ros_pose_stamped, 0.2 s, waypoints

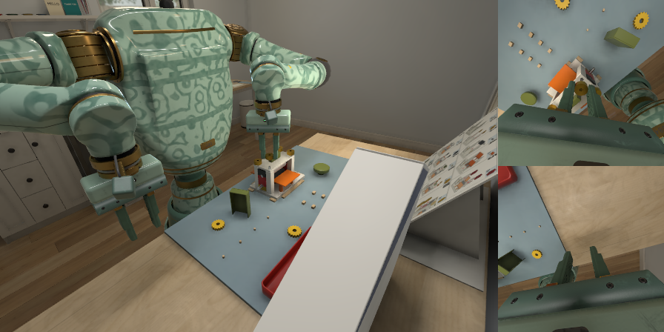R 366 -326 159, 0 0 -100, -9 -100 0, 34. L 369 46 152, 0 0 -100, -87 -50 0, 23. Base. Camera 739 -423 450, -61 63 -49, 74 67 -7
right_pose: {position: {x: 0.3662, y: -0.3257, z: 0.1586}, orientation: {x: -0.999, y: 0.043, z: 0.002, w: 0.001}}
right_gripper: {position: 0.0337}
left_pose: {position: {x: 0.3694, y: 0.0460, z: 0.1523}, orientation: {x: -0.865, y: 0.502, z: 0.000, w: 0.002}}
left_gripper: {position: 0.0233}
base: {forward: 0.0000, left: 0.0000, turn_left: 0.000}

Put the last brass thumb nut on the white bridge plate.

right_pose: {position: {x: 0.3664, y: -0.3257, z: 0.1589}, orientation: {x: -0.999, y: 0.043, z: 0.002, w: 0.001}}
left_pose: {position: {x: 0.3687, y: 0.0451, z: 0.1459}, orientation: {x: -0.864, y: 0.503, z: 0.000, w: 0.002}}
left_gripper: {position: 0.0003}
base: {forward: 0.0001, left: 0.0000, turn_left: 0.000}
